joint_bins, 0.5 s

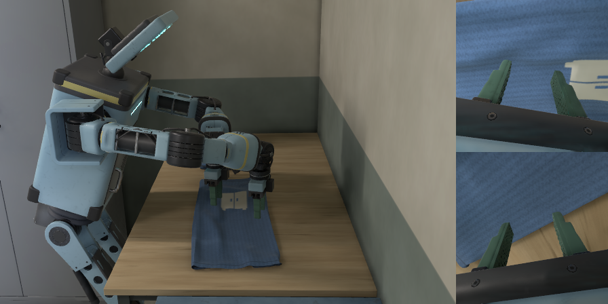R joints 109 26 -107 78 93 -73 -114, 561 -157 85, -1 1 -100, 25 97 0, 54. L joints 97 4 -92 91 77 -86 74, 413 -61 86, -1 -1 -100, 24 97 -1, 54. Torso joints 457. Base. Camera 529 -1630 831, -4 94 -34, 100 3 -3

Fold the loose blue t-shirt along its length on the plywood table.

125 112 124 124 128 132 95 131 118 93 128 105 120 125 184 131 128 128 128 128
